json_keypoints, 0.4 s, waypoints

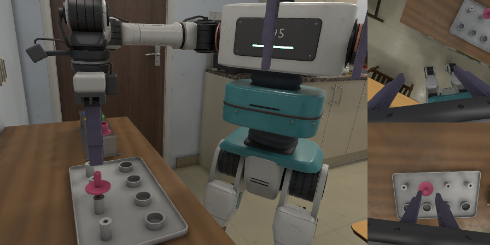R 525 -223 135, -1 0 -100, -69 -73 1, 34. L 356 112 327, 0 0 -100, 0 -100 0, 128. Base. Camera 848 163 367, -82 -48 -32, -52 85 5
{"right": {"points": [526.3, -222.6, 254.7, 544.2, -203.0, 134.5, 506.8, -242.4, 134.8]}, "left": {"points": [355.6, 112.1, 446.8, 355.7, 38.2, 326.8, 355.7, 186.2, 326.8]}, "base": [0.0, 0.0, 0.000]}

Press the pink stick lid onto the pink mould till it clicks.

{"right": {"points": [532.4, -215.1, 253.9, 551.2, -195.3, 134.0, 513.9, -234.7, 133.9]}, "left": {"points": [355.5, 111.9, 446.9, 355.5, 37.8, 326.9, 355.5, 185.8, 326.8]}, "base": [-0.2, 0.0, 0.000]}
